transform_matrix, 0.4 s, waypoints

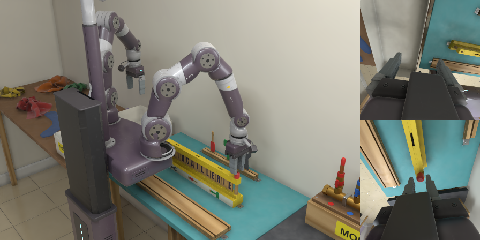R 323 -350 1008, 0 1 -100, 100 0 0, 31. L 333 347 1150, 0 0 -100, 0 -100 0, 94. Base. Camera -706 -1256 1860, 58 70 -42, 76 -64 -2
right matrix: -0.001 1.000 -0.001 0.323 1.000 0.001 0.010 -0.350 0.010 -0.001 -1.000 1.008; gripper: 0.031
left matrix: 1.000 0.000 -0.001 0.333 0.000 -1.000 -0.002 0.347 -0.001 0.002 -1.000 1.150; gripper: 0.094
base: 0.000 0.000 0.000

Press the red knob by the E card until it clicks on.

right matrix: -0.009 1.000 0.003 0.323 1.000 0.009 0.010 -0.350 0.010 0.004 -1.000 0.990
left matrix: 1.000 0.000 0.000 0.334 0.000 -1.000 0.001 0.347 0.000 -0.001 -1.000 1.149
